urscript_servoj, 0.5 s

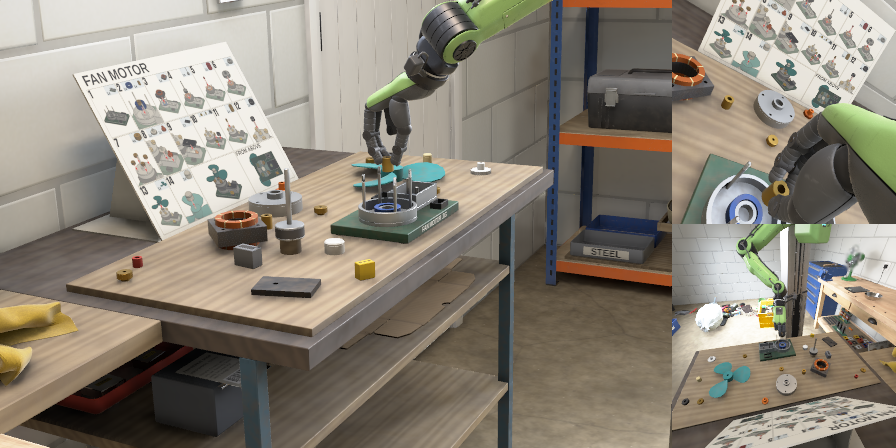R joints -37 50 104 -46 80, 295 -461 131, 2 -1 -100, 75 -66 2, 9, tips 14 36 124, 24 60 125, 6 59 125, -10 43 55. Torso joints 943. Base. Camera 308 1088 491, 5 -96 -29, -100 -4 -4
servoj([-0.6479, 0.8739, 1.8130, -0.8061, 1.3972])
rq_move(232)
set_thumb([0.014, 0.036, 0.124])
set_index([0.024, 0.060, 0.125])
set_middle([0.006, 0.059, 0.125])
set_ring([-0.010, 0.043, 0.055])
set_torso([0.943])
set_base([0.000, 0.000, 0.0000])

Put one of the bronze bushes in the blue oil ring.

servoj([-0.5202, 0.7052, 1.6056, -0.6951, 1.2104])
rq_move(255)
set_thumb([0.017, 0.052, 0.119])
set_index([0.022, 0.050, 0.122])
set_middle([0.006, 0.052, 0.122])
set_base([0.000, 0.000, -0.0003])
